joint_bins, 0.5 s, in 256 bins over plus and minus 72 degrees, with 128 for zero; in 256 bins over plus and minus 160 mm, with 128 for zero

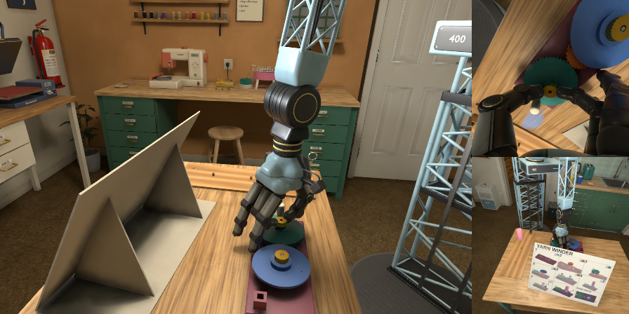R joints 7 63 1 105 -7 11 -4, 653 -67 53, 0 0 -100, 100 6 0, 20, tips 0 -23 158, 30 94 176, 0 20 160, -30 95 176. Torso joints 728. Camera 1010 380 463, -43 -81 -40, -89 46 2

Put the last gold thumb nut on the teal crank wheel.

128 128 128 128 128 128 128 8 128 128 128 128 128 128 128 128 128 128 128 128 128
